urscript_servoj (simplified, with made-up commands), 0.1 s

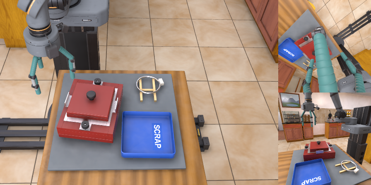R joints 4 -8 19 95 -22 77 -23, 572 17 1123, 0 0 -100, 9 -100 0, 128. Torso joints 846. Base. Camera 1354 246 1895, -68 6 -73, 4 100 5
servoj([0.0674, -0.1468, 0.3375, 1.6583, -0.3793, 1.3485, -0.3964])
rq_move(0)
set_torso([0.846])
set_base([0.000, 0.000, 0.0000])

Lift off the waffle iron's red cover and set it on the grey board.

servoj([0.0366, -0.1961, 0.3034, 1.7204, -0.3662, 1.3142, -0.4618])
rq_move(80)
